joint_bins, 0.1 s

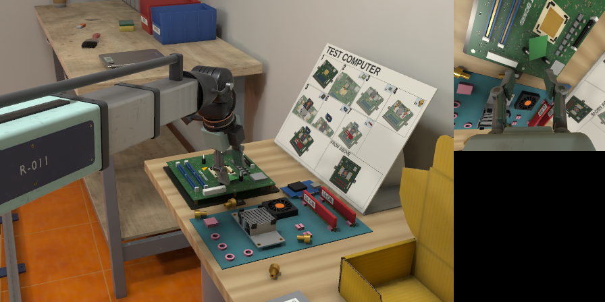R joints -41 84 118 118 -3 -66 -80, 634 488 70, 26 17 -95, 81 50 31, 49. Torso joints 695. Base. Camera 205 -542 628, 34 84 -42, 93 -38 -1

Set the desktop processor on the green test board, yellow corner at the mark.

126 125 122 122 124 148 104 131 128 128 128 128
